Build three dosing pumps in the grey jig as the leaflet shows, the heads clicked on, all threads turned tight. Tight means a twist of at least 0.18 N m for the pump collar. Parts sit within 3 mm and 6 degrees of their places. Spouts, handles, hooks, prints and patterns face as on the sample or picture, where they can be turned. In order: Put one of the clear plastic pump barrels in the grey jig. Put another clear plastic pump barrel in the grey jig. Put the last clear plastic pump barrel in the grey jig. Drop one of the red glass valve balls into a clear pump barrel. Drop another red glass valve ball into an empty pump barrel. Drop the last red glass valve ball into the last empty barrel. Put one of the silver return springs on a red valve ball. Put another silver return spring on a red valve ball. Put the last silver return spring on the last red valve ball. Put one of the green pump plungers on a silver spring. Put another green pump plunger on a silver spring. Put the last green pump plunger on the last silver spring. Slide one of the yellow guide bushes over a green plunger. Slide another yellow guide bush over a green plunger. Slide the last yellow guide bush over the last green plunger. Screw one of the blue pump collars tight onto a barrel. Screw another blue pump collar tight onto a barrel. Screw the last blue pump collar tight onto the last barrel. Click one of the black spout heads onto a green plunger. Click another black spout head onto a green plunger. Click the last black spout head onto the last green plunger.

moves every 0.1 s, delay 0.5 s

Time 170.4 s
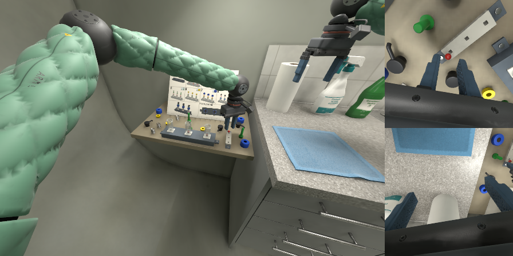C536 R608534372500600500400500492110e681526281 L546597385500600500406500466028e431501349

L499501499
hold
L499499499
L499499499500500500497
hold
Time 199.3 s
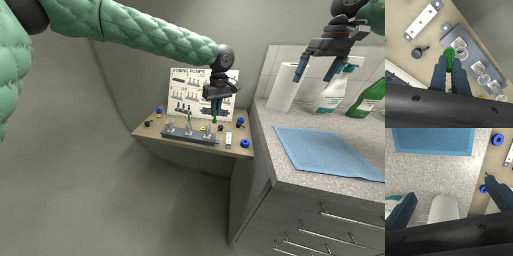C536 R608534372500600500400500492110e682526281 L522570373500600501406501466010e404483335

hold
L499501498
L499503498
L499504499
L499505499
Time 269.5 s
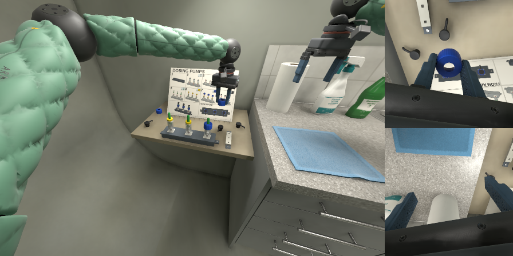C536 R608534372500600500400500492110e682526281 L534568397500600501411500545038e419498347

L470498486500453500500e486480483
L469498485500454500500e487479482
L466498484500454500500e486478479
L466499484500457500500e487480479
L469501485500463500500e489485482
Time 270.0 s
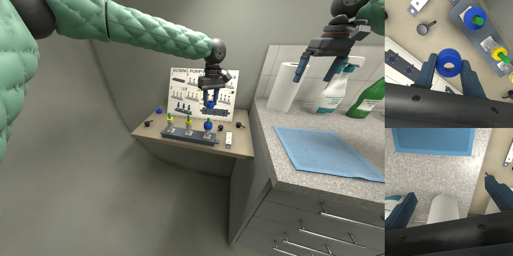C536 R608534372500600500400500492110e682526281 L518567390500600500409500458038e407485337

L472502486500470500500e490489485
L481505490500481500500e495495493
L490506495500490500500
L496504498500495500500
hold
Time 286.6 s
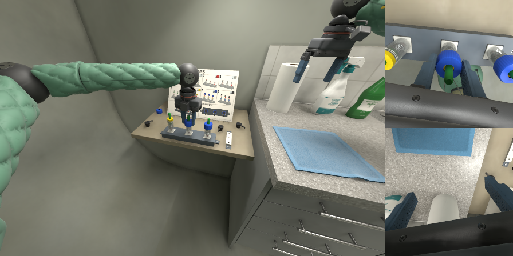C536 R609534372500600500400500492110e682526281 L494585379500600500587500451038e373527342

hold
hold
L499499499
L499496500
L499489499
L500479499
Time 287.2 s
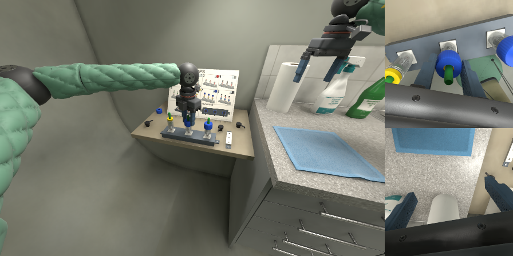C536 R609534372500600500400500492110e682526281 L494585379500600500575500434038e373529342

L500470499e505485499
L497466501500497500506
L493472507501490500500
L486483515500483500500
L478495526500474500500
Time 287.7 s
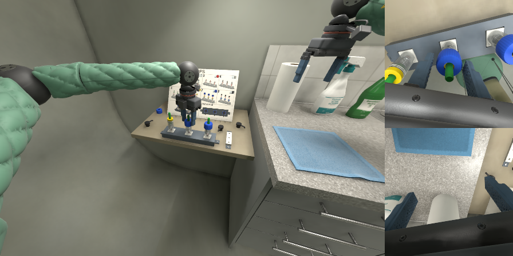C536 R609534372500600500400500492110e682526281 L494583379500600500574500433048e373528342

L473505533500465500500e494501497
L472510534500459500500e494501497
L472512533501456500500e497503499
L473513532501455500500e496505499
L475511530501455500500e499505501
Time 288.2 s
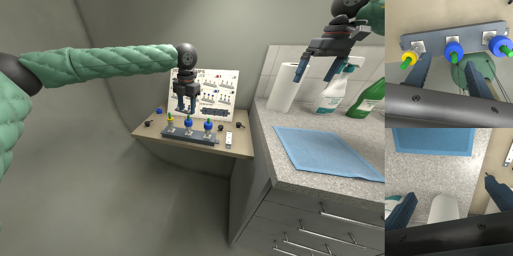C535 R609534372500600500400500492110e682526281 L491570382500600500583500444054e372521340

L476511529501455500500e501504502
L476512528500454500500e503504503
L476511528500454500500e504504504
L476511529501454500500e505505505
L476511529501455500500e506504505
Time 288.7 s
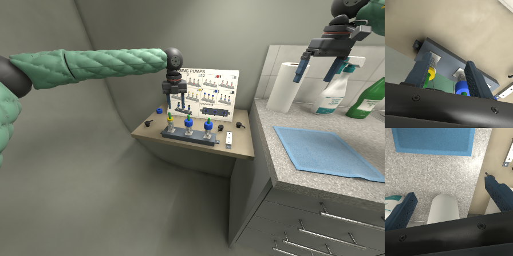C536 R609534372500600500400500492110e682526281 L477575401500600500598500518054e368521336

L475513530500454500500e508507507
L475512531500455500500e510506508
L473513532500456501500
L472513534501457501500
L473514533501462500500e513511511
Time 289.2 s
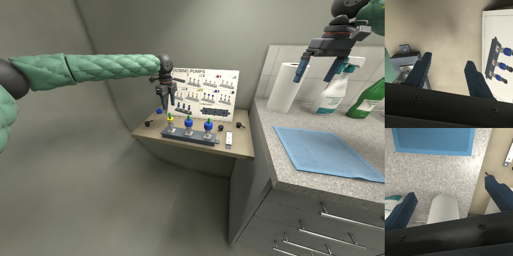C536 R609534372500600500400500492110e682526280 L464582417500600500551500586054e366522336

L477514527501471500500
L483512519501481500500
L491510510501489500500
L496507503500494500500
L498502500
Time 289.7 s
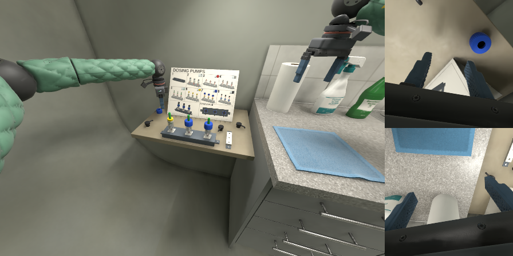C536 R609534372500600500400500492110e682526280 L451590435500600499469500595054e369524338

hold
hold
hold
L499500499501498500500
L499500500501496500500
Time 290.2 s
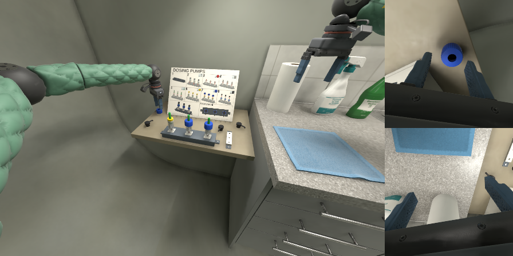C536 R609534371500600500400500492110e683526280 L443597445500600500439500579054e371528340

L499501500500493500500
L498502501500491500500
L498505501500491500500
L498508500500492500500e509506507
L499511500500495500500e508508506
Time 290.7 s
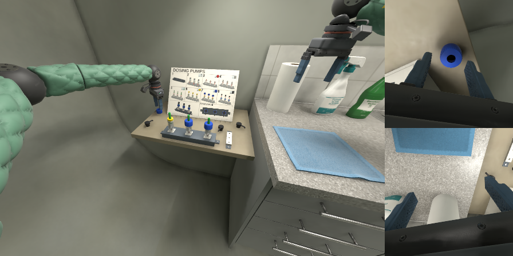C536 R609534371500600500400500492110e682526280 L443597445500600500437500578054e371528340

L499511499e507510506
L499510499e507509506
L499505499500500500478
L499502499
hold
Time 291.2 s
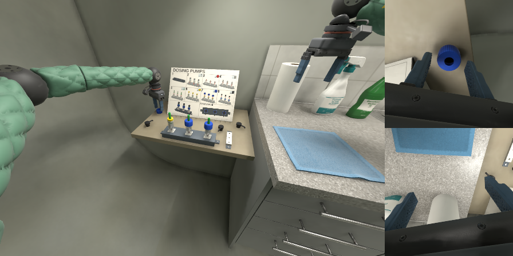C536 R609534371500600500400500492110e682526280 L442601446500600500426500567054e372529341

hold
hold
hold
L500492498500500500493
L501484496500497500500
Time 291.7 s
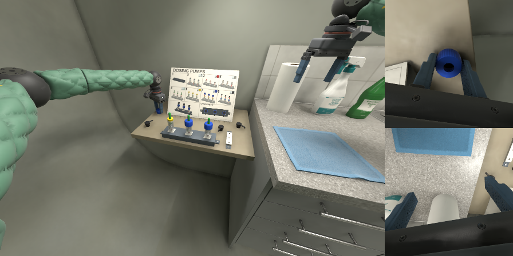C536 R609534371500600500400500492110e682526280 L442605446500600500426500567038e372530341

L505476486501488500500
L510472475501478500504e497484494
L515471465500467499500e496479492
L518474460499459499500e496479491
L518476460499455500500e497479491
L517478463500455500500e500479492
L517478464500453499500e500478491
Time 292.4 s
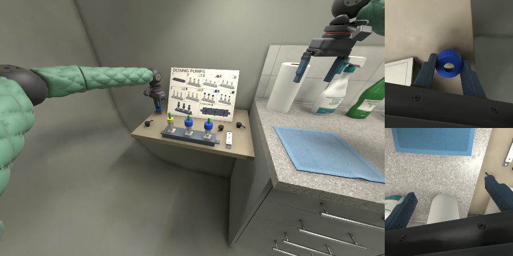C536 R609534371500600500400500492110e682526280 L443600443499600500421499561038e371527340

L515479464499453499500e502478492
L515478464499454499500e504477492
L515479465500455500500e505476491
L516478464500454500500e506474490
L516477463500454500500e508473490
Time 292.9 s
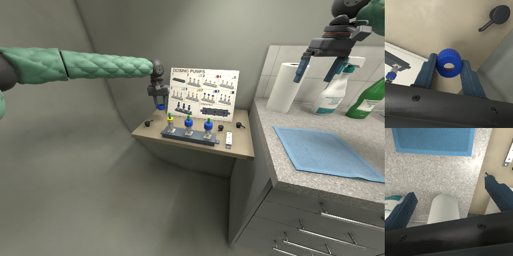C536 R609534372500600500400500492110e682526280 L453586424499600501400499491038e366513332

L516478462500457499500e508473489
L517480462500461499500e509474489
L515487466499469500500e509480492
L512496473499478500500e509488497
L507503483500486499500e507495501
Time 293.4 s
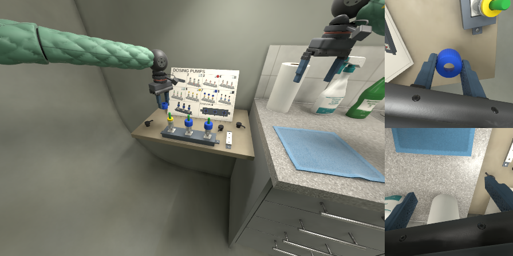C536 R609534372500600500400500492110e682526280 L462575405500600500444500417038e366498324

L502506493500493500500
L500504497
hold
hold
L499500498
